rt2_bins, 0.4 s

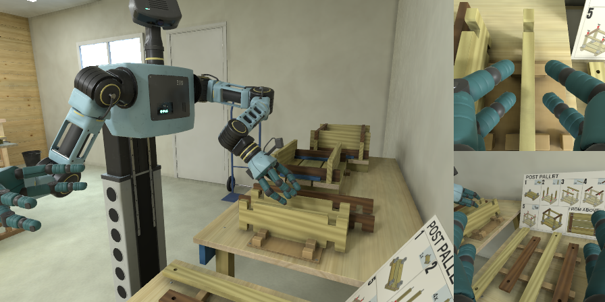R 293 -491 241, 87 49 -7, 48 -87 -12, 112, tips 19 -66 131, 19 66 131, -19 66 131, -19 -66 131. L 548 -42 139, 74 5 -67, 7 -100 0, 28, tips 19 22 131, 19 -22 131, -19 -22 131, -19 22 131. Base. Camera 758 -715 399, -50 84 -20, 86 51 -1

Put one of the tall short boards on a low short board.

0 128 128 128 128 128 128 0 128 128 128 128 128 128 128 128 128 128 128 128 129 129 108 128 128 128 192 128 128 128 128 128 128 128 128 128 128 128 128 128 128 128
